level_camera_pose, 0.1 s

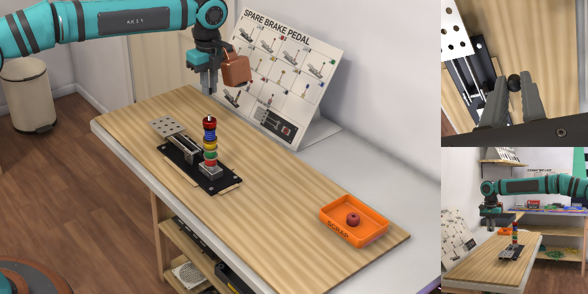R -37 719 1308, 1 100 0, 81 -1 59, 15. Camera 887, -1 57 82, 100 1 0
R491680577501600500581499559015

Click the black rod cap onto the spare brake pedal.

R491668565500600500581500559000
